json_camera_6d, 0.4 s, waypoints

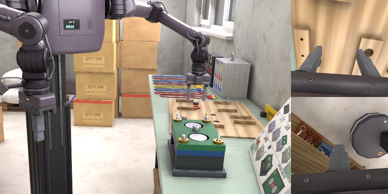R -286 105 832, -3 97 25, -73 -20 65, 0. L 251 6 1541, -4 97 24, 100 4 1, 66. Base. Camera 491, 3 -97 -26
{"right": {"position": [-0.286, 0.105, 0.832], "rotation": [-0.682, 0.165, -0.712, -0.730, -0.196, 0.654], "gripper": 0.000}, "left": {"position": [0.251, 0.006, 1.541], "rotation": [0.003, -0.242, 0.970, 0.999, 0.039, 0.007], "gripper": 0.066}, "base": [0.000, 0.000, 0.000]}

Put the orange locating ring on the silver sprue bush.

{"right": {"position": [-0.285, 0.105, 0.832], "rotation": [-0.682, 0.165, -0.712, -0.730, -0.197, 0.654], "gripper": 0.000}, "left": {"position": [0.271, 0.001, 1.672], "rotation": [0.004, -0.251, 0.968, 0.999, 0.034, 0.004], "gripper": 0.066}, "base": [0.000, 0.000, 0.000]}
